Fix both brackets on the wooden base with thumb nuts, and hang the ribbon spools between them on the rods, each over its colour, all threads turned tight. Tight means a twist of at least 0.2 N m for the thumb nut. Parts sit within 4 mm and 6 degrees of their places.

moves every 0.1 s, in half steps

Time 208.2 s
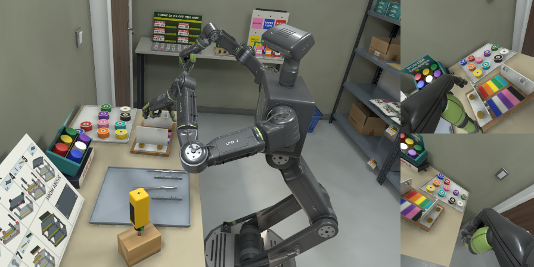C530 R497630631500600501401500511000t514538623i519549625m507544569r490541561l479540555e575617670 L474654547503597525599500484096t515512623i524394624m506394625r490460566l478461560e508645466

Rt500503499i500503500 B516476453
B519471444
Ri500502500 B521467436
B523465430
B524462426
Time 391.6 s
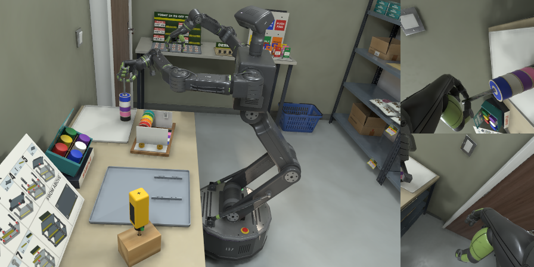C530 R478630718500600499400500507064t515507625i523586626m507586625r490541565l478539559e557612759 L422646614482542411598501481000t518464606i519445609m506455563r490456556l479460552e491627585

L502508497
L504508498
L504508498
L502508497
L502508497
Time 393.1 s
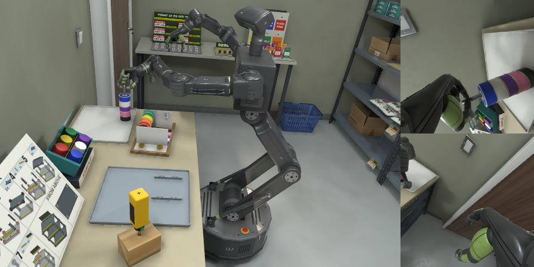C530 R478630718500600499400500507064t515507625i523586626m507586625r490541565l478539559e557612759 L422655613482542411598501481000t518464606i519445609m506455563r490456556l479460552e491632585

L501510498
L501508498
L504508498
L504508498e501498503
L502508497
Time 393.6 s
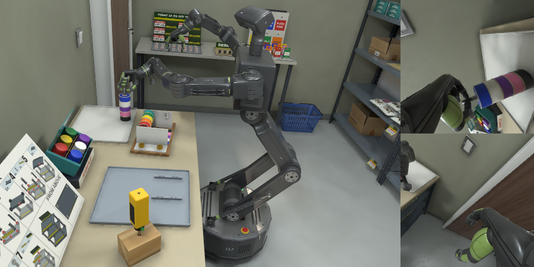C530 R478630718500600499400500507064t515507625i523586626m507586625r490541565l478539559e557612759 L422659613482542411598501481000t518464606i519445609m506455563r490456556l479460552e491633585

L502508497
L502510497
L502506497
hold
hold
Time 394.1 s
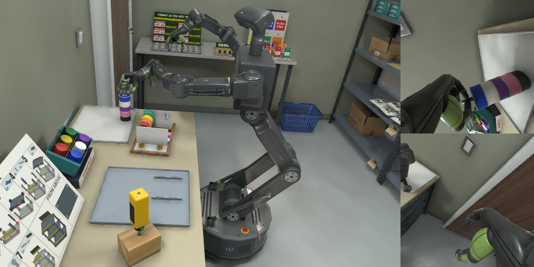C530 R477630718500600499400500507064t515507625i523586626m507586625r490541565l478539559e557612759 L422661613482542411598501481000t518464606i519445609m506455563r490456556l479460552e492634585

L502498497
L501496491503500499500
L499494483508500498500
L497492472514500497500
L496494462519500496500
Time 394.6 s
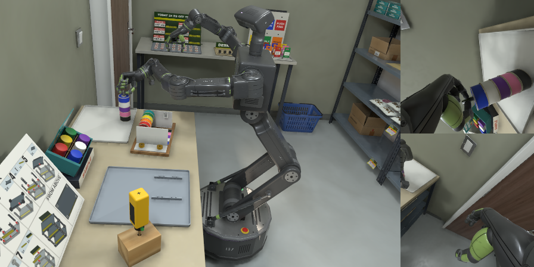C530 R478630718500600499400500507064t515507625i523586626m507586625r490541565l478539559e557612759 L421660609483548414598501481000t518464606i519445609m506455563r490456556l479460552e491634580

L494496451525500495500
L492498442529500495500
L491502440530500493500
L490508441530500493500
L492512442530500493500
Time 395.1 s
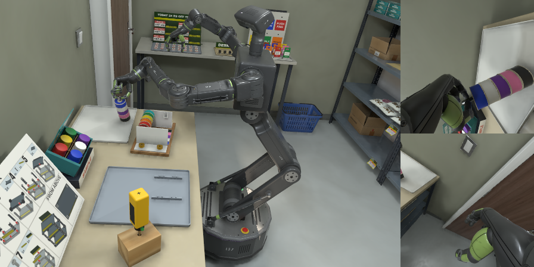C530 R478630718500600499400500507064t515507625i523586626m507586625r490541565l478539559e557612759 L419663595486571431598501481000t518464606i519445609m506455563r490456556l479460552e492636563

L492516442530500493500e513512439
L493520445530500493500e515508440
L493524448531500496500
L492528450531498496500
L494532451530498493500
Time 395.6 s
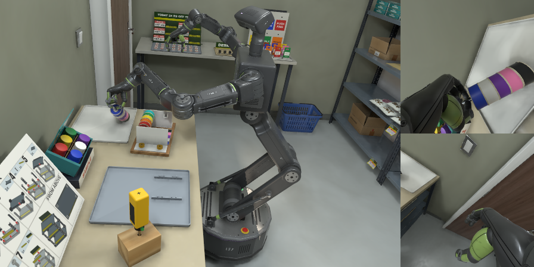C530 R478630718500600499400500507064t515507625i523586626m507586625r490541565l478539559e557613759 L416671582491588454598500482000t518464606i519444609m506455563r490456556l479460552e497640547

L493536455530500493500
L494540458529500495500
L496544462529500495500
L497544465530500493500
L496544469529500495500
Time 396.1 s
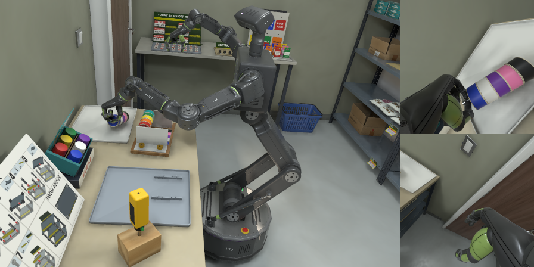C530 R478630718500600499400500507064t515507625i523586626m507586625r490541565l478539559e557613759 L415683573497598480598499482000t518464606i519445609m506455563r490456556l479460552e503646537

L497546475528500497500
L498542482524500496500
L499532487519500496500
L500522493514500497500
L502514494510500499500
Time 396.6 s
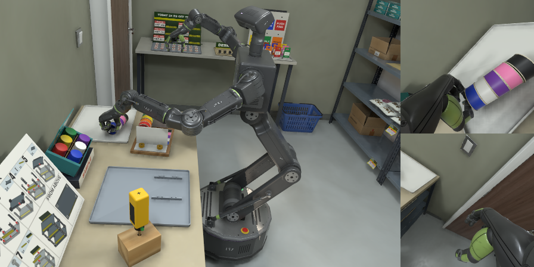C530 R477630718500600499400500507064t515507625i523586626m507586625r490541565l478539559e557613759 L414693570500600499598500482000t518464606i519445609m506455563r490456556l479460552e507651534

hold
hold
hold
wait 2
L502498501
hold
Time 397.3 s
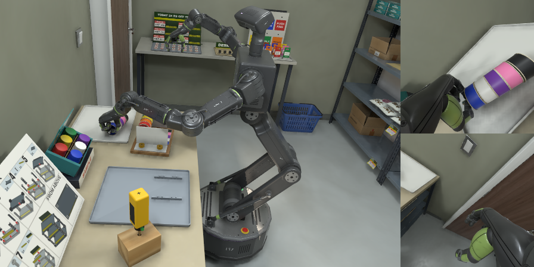C530 R477630718500600499400500507064t515507625i523586626m507586625r490541565l478539559e557613759 L414693570500600500598500482000t518464606i519444609m506455563r490456556l479460552e507652534

hold
hold
L503500499t501496498i501503498l500501501
L503502499t499500500i500501500l500500501
Lt500502500i500498500l500499500
Lt500505500i499496500l500499500
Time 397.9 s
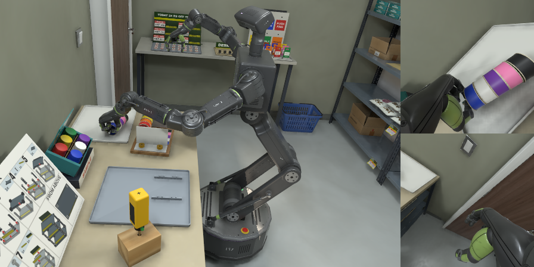C530 R478630718500600499400500507064t515507625i523586626m507586625r490541565l478539559e557613759 L414693570500600500598500482000t518464606i518444609m506455563r490456556l478460553e507652534

L503500499t500508500i499490499m500501503r500501502l501500501
L501498498t500508501m500501506r500502506l501501504
L500494488t500502500i500495499r500501504l500501503
L498490477m500500506r500502506l500500503
L496490469i500501500m500500505r500501504l500500503
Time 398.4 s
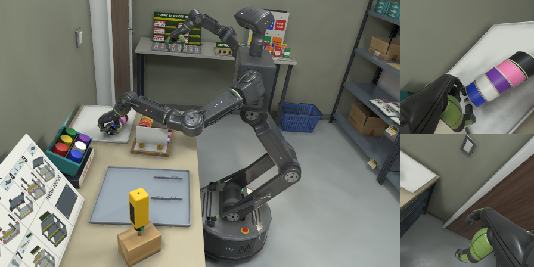C530 R477630718500600499400500507064t515507625i523586626m507586625r490541565l478539559e557613759 L414693568500600500598500482010t518471606i518435608m506456569r490458561l478460556e507652533

L496490466m500501505r500502503l500500502
L497492472r500500502l500500502
L499494480r500500502
Lr500500502l501500501
L502498497
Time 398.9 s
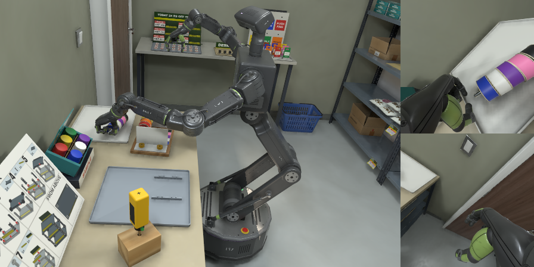C530 R478630718500600499400500507064t515507625i523586626m507586625r490541565l478539559e557613759 L413692562500600500598500482009t518470606i518436608m506457574r490460566l478460559e508651532

Ll501501501
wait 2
L502502501t500495500i501505500
L500506504500502500500
L498508506500504500500i501505500
L497506508500504500500i500505500
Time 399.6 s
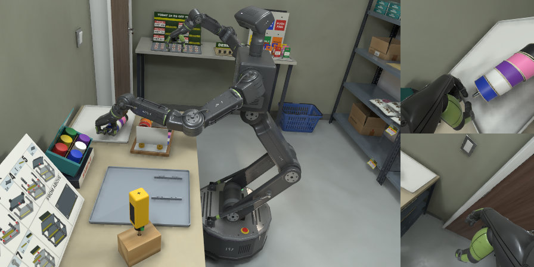C530 R478630718500600499400500507064t515507625i523586626m507586625r490541565l478539559e557613759 L412693563500600500598500480002t518466606i519440608m506457574r490460566l479461560e507651533

L497506508500504500500i500505500
L499504509499504502500t500503500i500505500
L502502511t500504500i501505500
L506500513t500501500i500501500
L506498513t500497499i500502498r500500499l500500499
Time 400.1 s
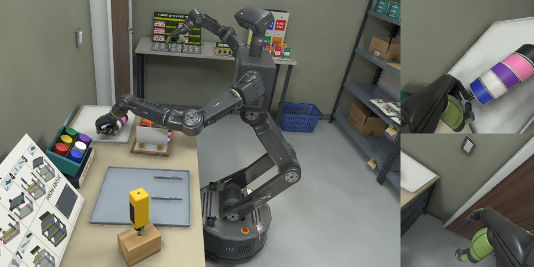C530 R478630718500600499400500507064t515507625i523586626m507586625r490541565l478539559e557613759 L412695566500600499598500478001t518468606i519447608m507457574r490460566l479461560e507652534

L506498513t500496500i500502499r500500499l501500500
L504498512t500495500i500501500
L503498509t500499500i500501500
Lt500499499i500502499m500500498r500499498l500500498
Lm500500497r500500497
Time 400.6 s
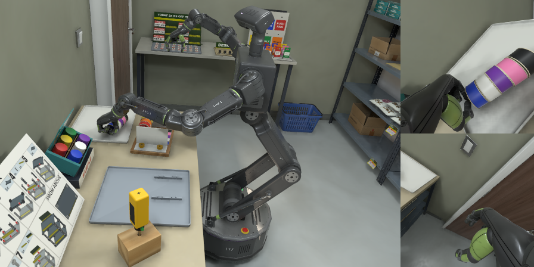C530 R477630718500600499400500507064t515507625i523586626m507586625r490541565l478539559e557613759 L413695568500600499598500478000t517464606i519447607m507457573r490460565l479461559e507652535

Lt500498499i500503499m500500497l500500497
Lm500500497r500500497
Lm500500497l500500498
Li500502500r500500498
L502494494503500499500t501500500i500498500m499500500r499500500
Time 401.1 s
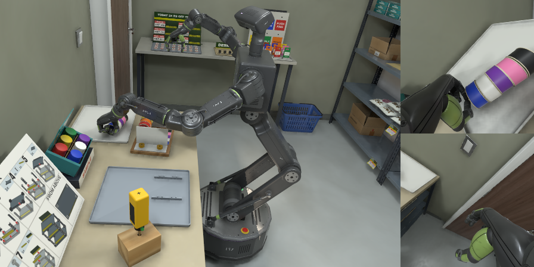C530 R478630718500600499400500507064t515507625i523586626m507586625r490541565l478539559e557613759 L413695568500600499598500478000t517463605i519450607m507457569r490460561l479461556e507652535

L501490491t500504501i499492501m500500502r500500502l500500502
L501482491t500507501i498487500m500499504r500500504l500500504e498488496
L502474497t500507502i499488501m500499504r500500504e496482495
L503468499t500505500i499493500m500500502r500500502
L503470499t500502500m500500502r500500501
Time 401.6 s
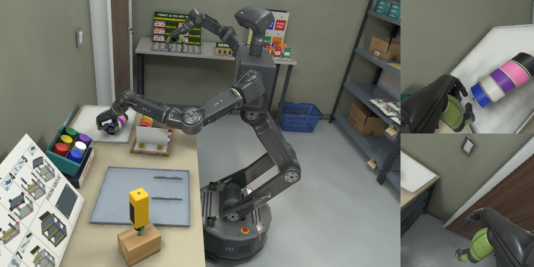C530 R478630718500600499400500507064t515507625i523586626m507586625r490541565l478539559e557612759 L413690567500600501598500478008t518470607i518436608m506456573r490460565l478461559e506649533

L501478498r500500501
hold
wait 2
Lt500500501i500499502m500500501
Lt500506508i499492510m499500509
Lt501518516i500478517m498489532
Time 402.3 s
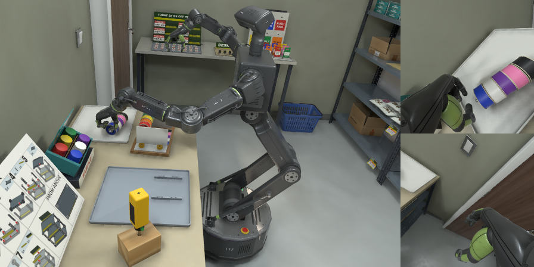C530 R478630718500600499400500507064t515507625i523586626m507586625r490541565l478539559e557612759 L412687567500600500598500478011t518471608i517434611m506457576r490460566l478461559e506648533

Lt501533516i502465514m499460547
Lt500532510i504468506m500447541
Lt498524502i506482500m502450521
Lt497511499i505493499m501470504
Lt497505498m501486499
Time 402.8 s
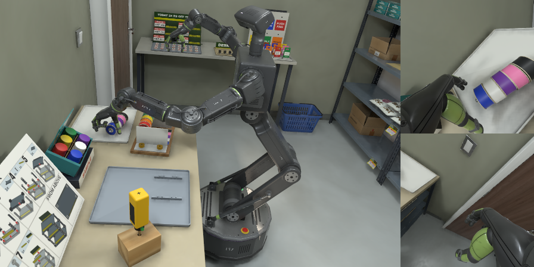C530 R478630718500600499400500507064t515507625i523586626m507586625r490541565l478539559e557612759 L412687567500600500598500478096t517510624i522395624m506399626r490460566l478461559e506648533

hold
L503488499t499488501i500512501m500511500
L503468502t500485501
L506452513t500486501i500513500m500512500
L513448539i500504500
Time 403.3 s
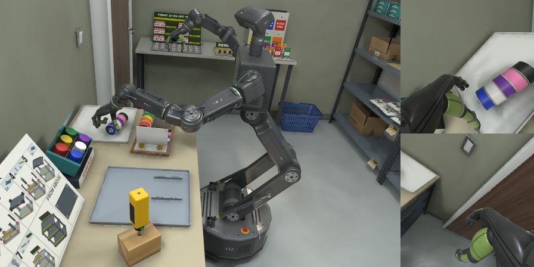C530 R477630718500600499400500507064t515507625i523586626m507586625r490541565l478539559e557612759 L413682568500600501598500478078t515499624i523407625m506406626r490460566l478461559e505646533

L519460562t500495501i500505500m500505500
L521478578500502500500t500487499i500514500m500511500
L521496578t500498498i500507500m500507500
L520504568t500503499i500499500m500500499
L516508549m500496500
